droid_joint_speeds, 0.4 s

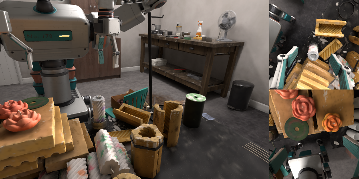R joints 143 37 -93 117 -103 113 -137, 509 -160 916, 0 0 -100, 0 -100 0, 144. L joints -20 135 69 127 150 -98 33, 475 208 907, 0 0 -100, 94 33 0, 90. Torso joints 114. Camera 1162 -22 1071, -82 44 -38, 46 89 2

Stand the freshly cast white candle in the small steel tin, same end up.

done
